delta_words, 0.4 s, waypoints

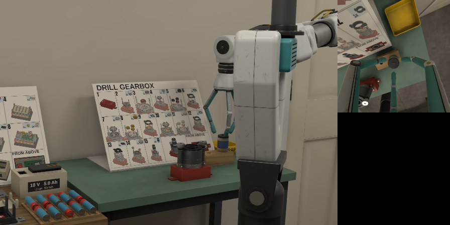R 204 389 1842, 1 100 0, 93 0 -36, 52, tips 0 -33 200, 28 16 200, -28 16 200. Base. Camera 500, 1 18 98, 100 -4 0

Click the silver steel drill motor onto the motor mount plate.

R left 1 down 33 tipaway 0 open 1t500501500i500500500m500500500
